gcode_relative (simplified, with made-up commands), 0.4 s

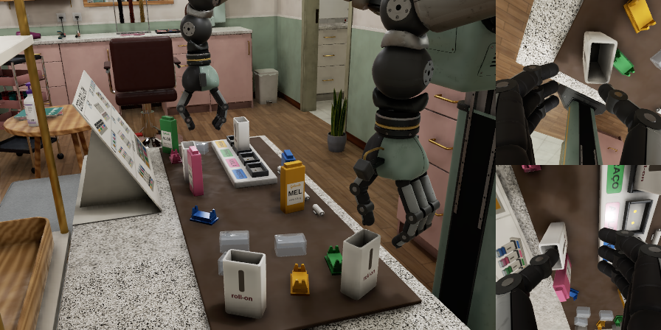R 586 -244 907, -1 6 -100, -100 3 1, 47, tips 0 -33 145, 23 32 146, 0 32 147, -23 32 147. L 408 339 887, -1 0 -100, 44 -90 0, 48, tips 0 34 144, 23 -32 146, 0 -32 146, -23 -32 146. Base. Camera 768 875 1231, -24 -90 -37, -96 27 -3

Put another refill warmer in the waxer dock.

T1 G91 G1 X39.9 Y27.9 Z-12.3 A-2.8 B-0.4 C0.0 S47.2
T2 G91 G1 X0.1 Y0.6 Z-0.3 A0.0 B0.0 C0.0 S48.1
